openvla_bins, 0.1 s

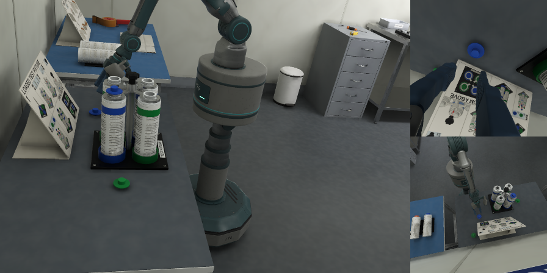R -454 -202 1693, -56 80 21, 40 48 -78, 46. Base. Camera 1584, 15 -87 -48

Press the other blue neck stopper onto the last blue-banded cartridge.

125 138 133 128 129 128 130 128 128 128
